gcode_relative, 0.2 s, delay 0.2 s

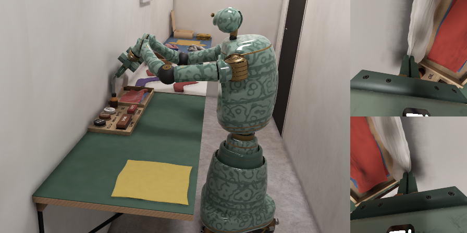R 709 -132 174, 63 1 -78, 78 0 63, 2. L 709 31 171, 62 0 -79, -79 1 -62, 2. Base. Camera 224 1851 674, 8 -93 -36, -99 -11 6

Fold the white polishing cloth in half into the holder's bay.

T1 G91 G1 X0.0 Y0.0 Z0.0 A0.0 B0.0 C0.0 S0.6
T2 G91 G1 X0.0 Y0.0 Z0.0 A0.0 B0.0 C0.0 S2.0
